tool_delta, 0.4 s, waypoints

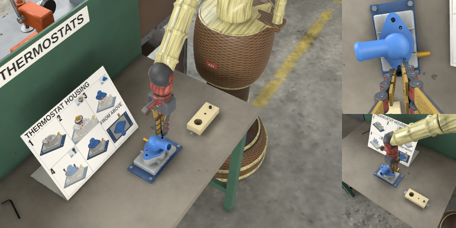R -44 1281 1093, -1 100 0, -77 0 64, 10. Camera 1405, -1 74 67, 100 1 0

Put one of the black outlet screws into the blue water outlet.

R500501510500500500490
